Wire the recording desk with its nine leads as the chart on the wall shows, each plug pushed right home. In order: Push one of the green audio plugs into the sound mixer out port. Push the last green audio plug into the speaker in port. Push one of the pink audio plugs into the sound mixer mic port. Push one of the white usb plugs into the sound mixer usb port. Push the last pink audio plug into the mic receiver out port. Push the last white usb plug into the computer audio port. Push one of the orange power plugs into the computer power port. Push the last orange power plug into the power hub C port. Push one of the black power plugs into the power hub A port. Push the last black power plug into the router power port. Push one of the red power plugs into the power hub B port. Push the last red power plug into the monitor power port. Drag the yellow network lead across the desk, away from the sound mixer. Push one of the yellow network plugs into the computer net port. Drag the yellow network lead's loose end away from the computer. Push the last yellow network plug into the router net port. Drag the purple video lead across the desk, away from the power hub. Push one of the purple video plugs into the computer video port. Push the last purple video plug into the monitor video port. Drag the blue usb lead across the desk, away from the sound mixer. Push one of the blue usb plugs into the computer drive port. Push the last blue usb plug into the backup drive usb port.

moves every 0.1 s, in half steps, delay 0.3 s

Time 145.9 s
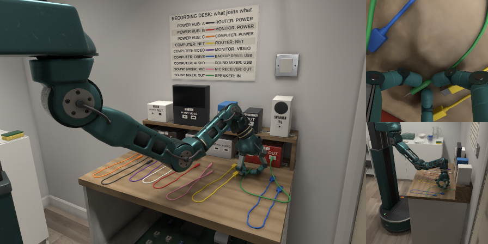C515 R558606454499600499403500525014t500485637i513508636m487508637e493571420

Rt500499499i496498500
Ri496497500
Ri496498500
Ri496498500
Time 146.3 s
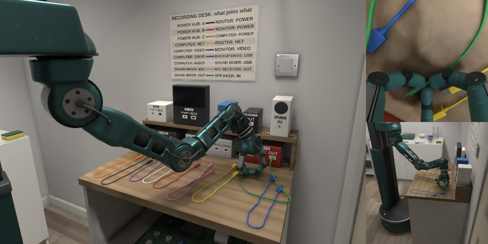C515 R558606454499600499403500525008t500487637i510506636m489506637e493571420

Ri496498500
Ri496498500
Ri496498500
Rt500502499i499499499m502499499
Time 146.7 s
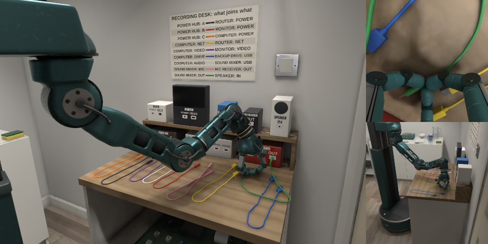C515 R558606454499600500403500525005t500486636i505503636m489506636e493571420

Rt500504497i496498496m506497496
Rt500505500i498499500m504498500
Rm500500501
Rt500500501i500500501
